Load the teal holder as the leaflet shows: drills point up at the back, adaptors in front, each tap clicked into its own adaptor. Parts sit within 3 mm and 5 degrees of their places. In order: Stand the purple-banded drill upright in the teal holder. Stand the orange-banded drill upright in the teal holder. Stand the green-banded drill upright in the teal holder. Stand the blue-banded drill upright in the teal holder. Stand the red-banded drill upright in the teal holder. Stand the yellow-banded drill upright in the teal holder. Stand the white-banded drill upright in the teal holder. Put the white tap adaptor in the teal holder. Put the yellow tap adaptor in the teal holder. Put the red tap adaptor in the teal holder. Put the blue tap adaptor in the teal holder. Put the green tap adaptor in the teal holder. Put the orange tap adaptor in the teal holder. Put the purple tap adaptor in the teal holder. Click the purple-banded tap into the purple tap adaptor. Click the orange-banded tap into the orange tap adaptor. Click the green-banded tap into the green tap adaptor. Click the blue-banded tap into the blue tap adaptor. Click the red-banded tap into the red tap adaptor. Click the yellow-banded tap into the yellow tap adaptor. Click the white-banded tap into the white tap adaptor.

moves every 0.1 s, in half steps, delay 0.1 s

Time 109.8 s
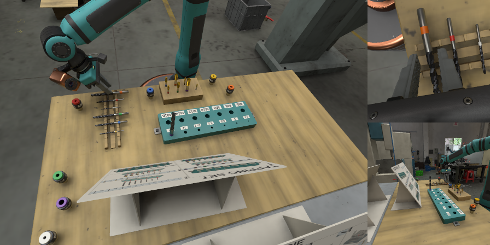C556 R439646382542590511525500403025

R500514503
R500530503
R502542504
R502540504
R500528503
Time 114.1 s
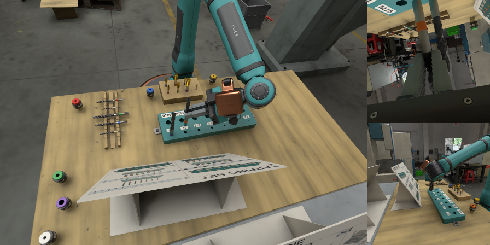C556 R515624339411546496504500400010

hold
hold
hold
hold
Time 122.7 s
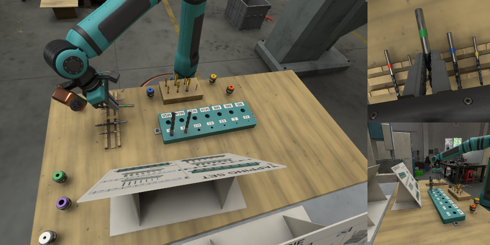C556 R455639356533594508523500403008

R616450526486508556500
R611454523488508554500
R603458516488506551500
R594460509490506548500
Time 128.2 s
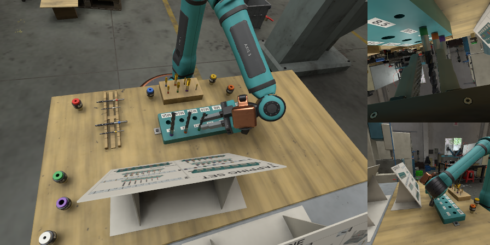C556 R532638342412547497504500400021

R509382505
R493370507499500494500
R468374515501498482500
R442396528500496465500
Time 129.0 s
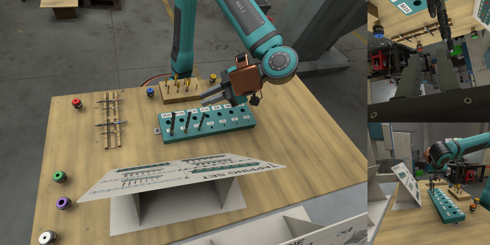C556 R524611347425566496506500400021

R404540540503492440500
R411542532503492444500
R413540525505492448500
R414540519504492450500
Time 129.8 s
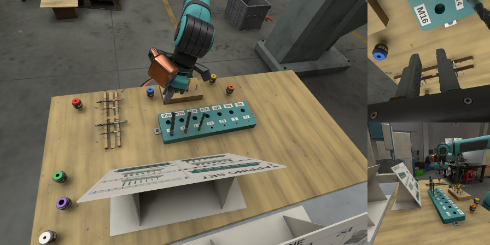C556 R497622355473596497514500401021

R410534492508494450500
R401536488508494448500
R393538479509494445500
R387540474510492442500
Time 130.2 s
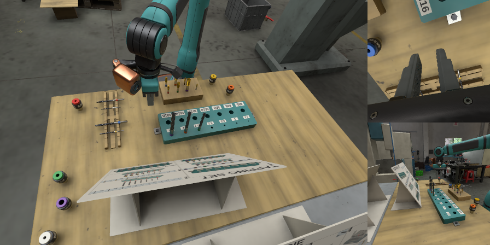C556 R484627355499600500517500401021

R382538468512492441500
R381540467513492441500
R386540467513494444500
R394544470512494447500
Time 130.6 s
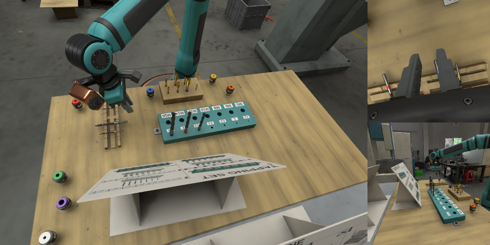C556 R465634350533594508522500402021

R412548477511494456500
R442552485
R471546493502498485500
R490530501
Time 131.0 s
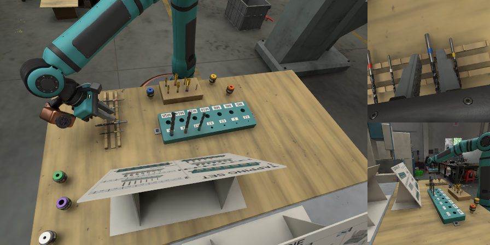C556 R450642345555582514524500403021

hold
R499506502500500500500
hold
hold
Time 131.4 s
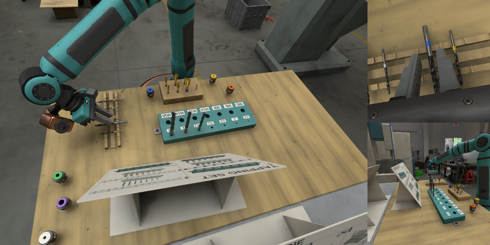C556 R449646345557581514525500403021

hold
R501512503
R501528503
R501538503
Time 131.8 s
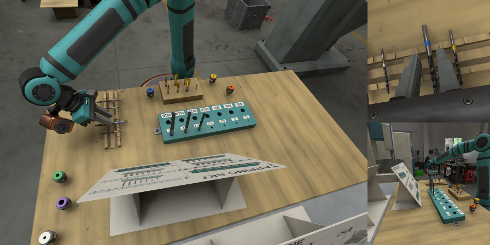C556 R448646345557581514525500403021

R501538503
R501526503
hold
hold
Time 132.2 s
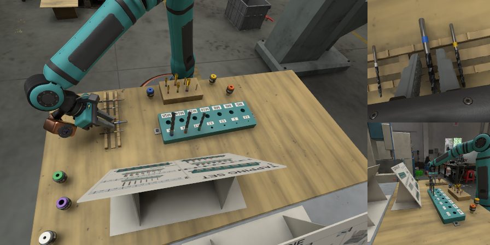C556 R448652345557581514525500403021

R501500503500500500478
hold
hold
hold
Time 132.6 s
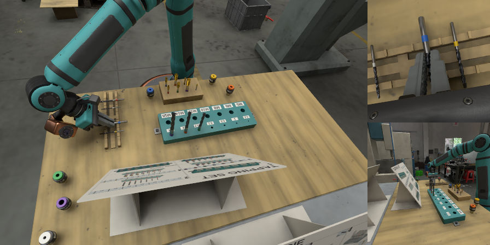C556 R448653345557581515525500403007

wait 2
R501478503
R505460503499500502500
R528444512497500512500
R558442521493500524500
R586444532490500536500
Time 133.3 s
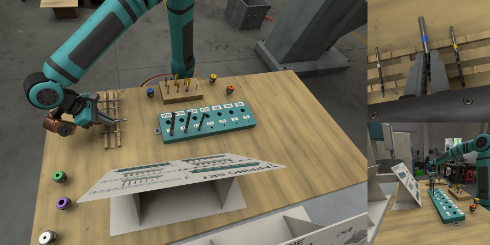C556 R449650345557581514525500403007

R606448539488502545500
R615450541487502549500
R618454541487502552500
R619454540485502553500
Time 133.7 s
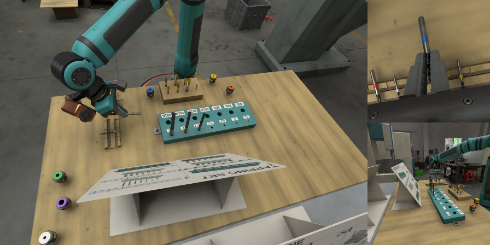C556 R461642349541591511524500403007

R618454538486502553500
R615454533485500551500
R607456526486500547500
R600458518487500545500
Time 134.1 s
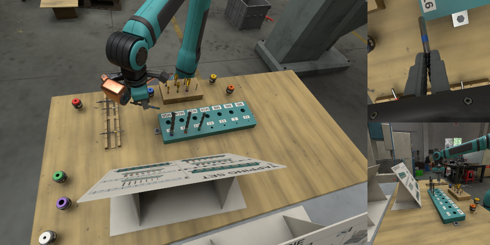C556 R482634355510599503524501403007

R595458512488502541500
R591458506489502541500
R588460500490502541500
R588460496490500540500
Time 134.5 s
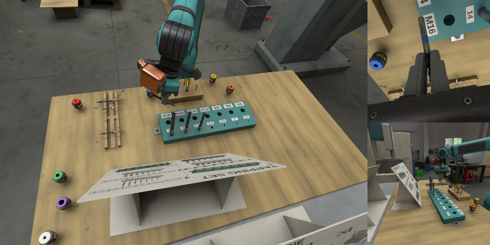C556 R497628358486599497523500403007

R587460492490500540500
R587458487490500540500
R588456480489502541500
R592454473489502543500
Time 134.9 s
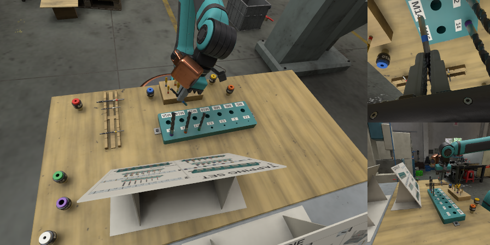C556 R510622356464593492523500403007

R598452468488502549500
R604454464489502552500
R611464461488502556500
R613482460488502555500
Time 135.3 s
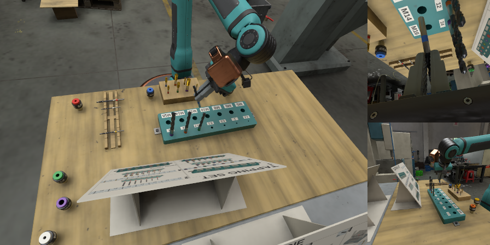C556 R523616353445583488522500402007

R594520465490500547500
R571556476493500534500
R540588485496500520500
R518600494
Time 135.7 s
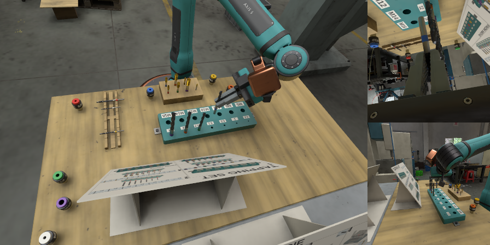C556 R540616346424562483522500402007

R506594500
R502576502
R500548502
hold
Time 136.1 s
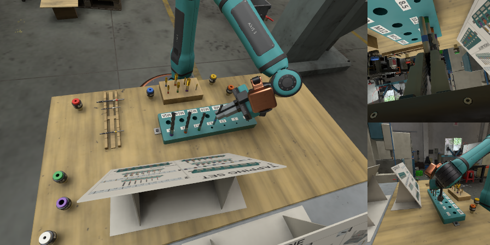C556 R543630345421558483521500402007

hold
hold
hold
hold
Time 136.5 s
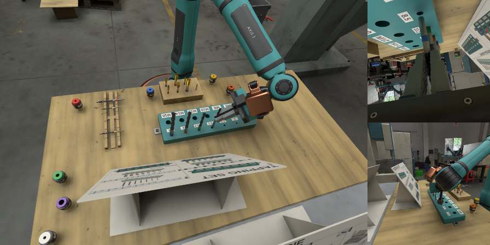C556 R543634345421559483521500402007

R498500502
R498502502
R498504502
R498508502
R500510502
R500514502
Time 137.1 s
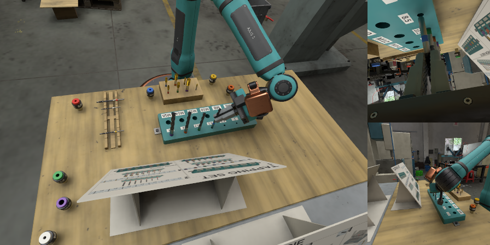C556 R543635345421559483521500402007

R500514502
R498514502
R498514502
R498514502
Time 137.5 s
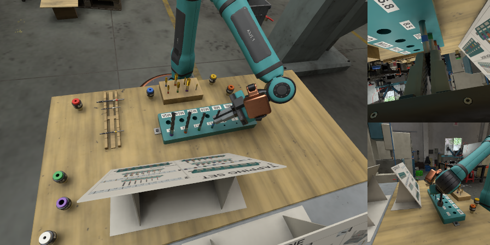C556 R543637345421559483521500402007

R500514502
R500514502
R500514502
R498512502
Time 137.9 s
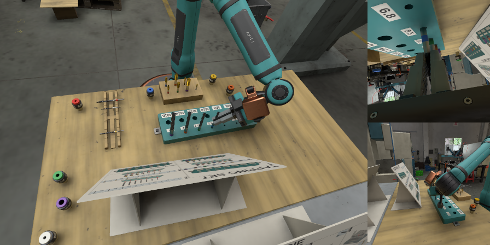C556 R543639345421559483521500402007

R498508500
hold
hold
R500500502498500500513
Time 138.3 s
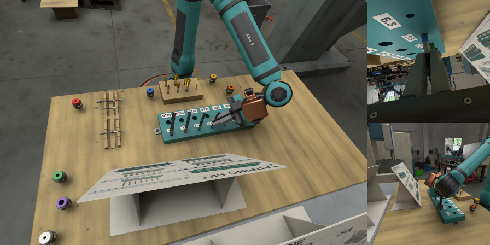C556 R543641345421559483521500402007

hold
hold
R510490504500500500500
R526476508
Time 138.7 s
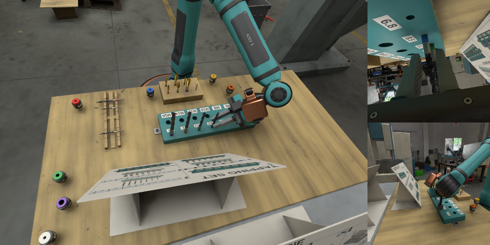C556 R543641345421559482521500402020

R534450508
R528422508
R514396506500500498500
R498376506500500496500
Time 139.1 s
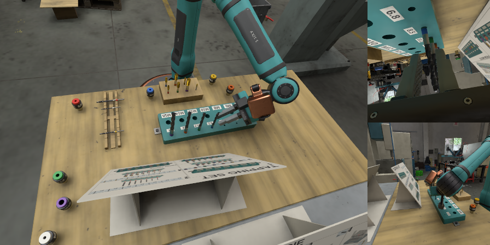C556 R547636346421559482522500402020

R470378510502500488500
R436396516506500476500
R402428524508500464500
R380460529510498454500
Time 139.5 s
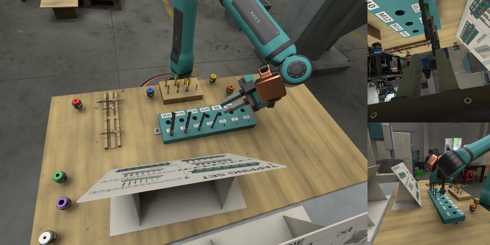C556 R546620347423561483521500402020

R375488533509498450500
R379506533510498452500
R385516530509498453500
R392522528509498457500
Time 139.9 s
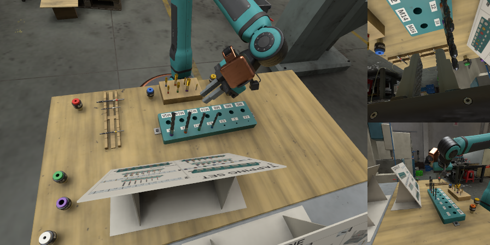C556 R528614351440579487522500402020

R396524527508498459500
R401526526507500461500
R405526524508500462500
R405528526506500462500
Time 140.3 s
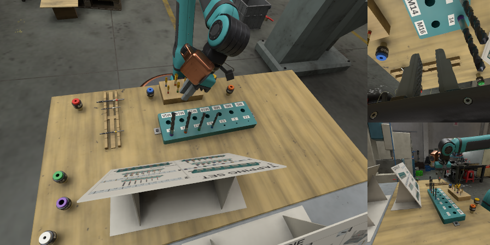C556 R510618355462592492523500403020

R405530526506498463500
R405532526508498463500
R404532525508498464500
R401532525510500462500
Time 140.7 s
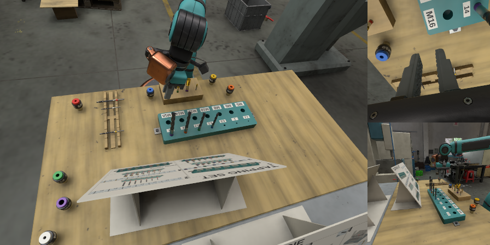C556 R495622359482598496523500403020

R399532525510500461500
R395534527509500459500
R391536530511498457500
R386538531511498455500
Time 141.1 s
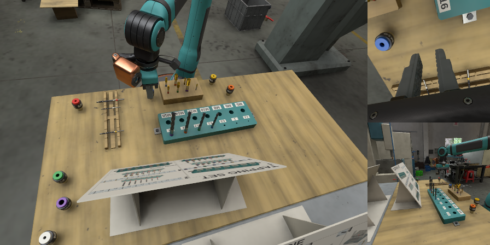C556 R480628363503600501523500403020

R382538531511498454500
R379538531514500452500
R379538533513500452500
R381540533513498453500
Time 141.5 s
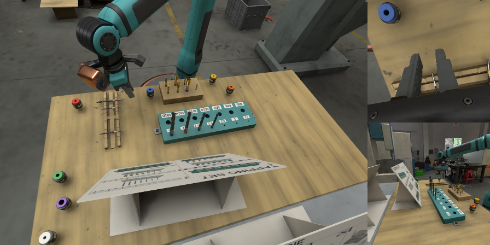C556 R463633367527596506524499403020

R389542531512498455500
R405544526511498463500
R437550517508498474500
R466546512
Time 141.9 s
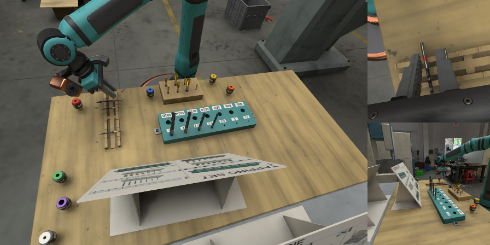C556 R446640371549586512524499403020

R489532507
hold
R501506503
hold
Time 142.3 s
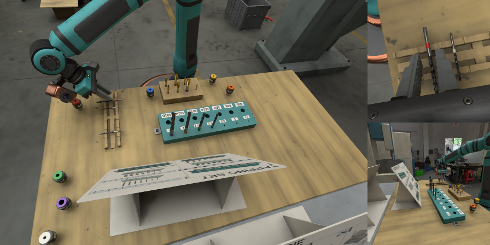C556 R441646372554583514525500403020

hold
hold
R501512503
R501528503
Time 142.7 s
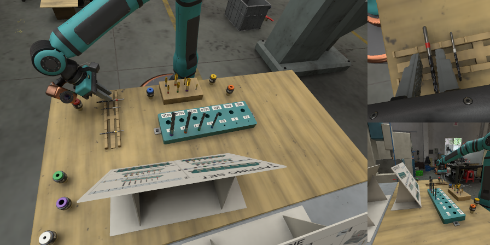C556 R441646372554583514525500403020

R501538503
R501538503
R501526503
hold
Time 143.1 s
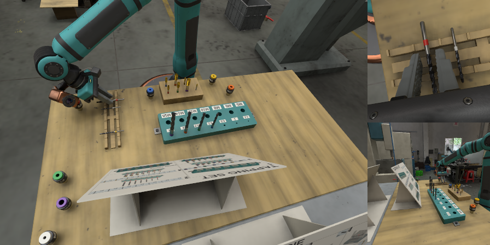C556 R441652372554583514525500403020

hold
R501498503499500502480
R501498503
hold
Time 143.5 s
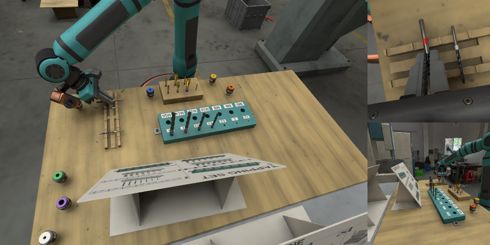C556 R441653372554583514525500403005

hold
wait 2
R501478503
R501456503
R505424503
